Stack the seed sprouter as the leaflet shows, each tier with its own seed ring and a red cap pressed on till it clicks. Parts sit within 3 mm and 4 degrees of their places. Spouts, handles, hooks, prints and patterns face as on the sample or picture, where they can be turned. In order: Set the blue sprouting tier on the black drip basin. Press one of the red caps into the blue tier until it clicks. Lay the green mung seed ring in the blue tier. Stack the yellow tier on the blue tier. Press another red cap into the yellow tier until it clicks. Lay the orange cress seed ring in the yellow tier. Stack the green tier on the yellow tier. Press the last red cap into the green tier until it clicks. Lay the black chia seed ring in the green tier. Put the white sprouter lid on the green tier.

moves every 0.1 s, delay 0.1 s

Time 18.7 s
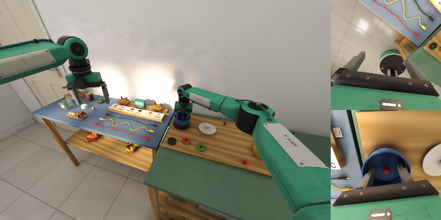C535 R530636414500600500599500483062e581569336 L422571365500600501599500511110e370531289

R501481499
R501466498
R501453497e499474500
R505455488e512476497
R511469473e530483492
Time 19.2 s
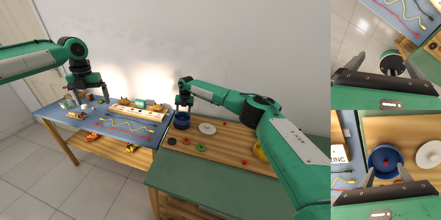C535 R530621413500600500599500483062e583563336 L422572365500600501599500510110e370532289

R518492460e543496488
R521509455
R521519453
R520524452
R520524453
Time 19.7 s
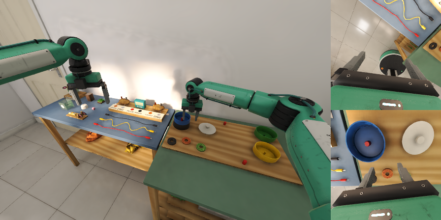C535 R539621393500600501599500483062e604559329 L422571365500600501599500511110e370531289

R520524453
R520524453
R520525453
R518524459
R513523470
